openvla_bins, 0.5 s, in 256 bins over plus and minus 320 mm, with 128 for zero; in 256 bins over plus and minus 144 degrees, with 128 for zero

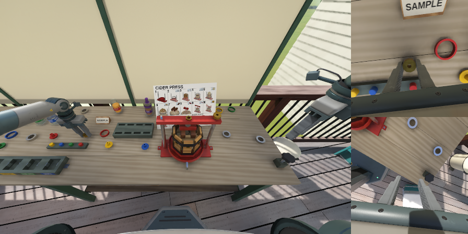R 455 61 441, 0 69 72, 92 -29 27, 49. L -592 119 774, 0 69 72, 100 -2 2, 35. Base. Head -1 46. Camera 668, 0 -69 -72

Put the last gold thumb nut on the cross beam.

128 128 128 128 128 128 98 158 104 96 128 125 124 49 128 128 128 128 128
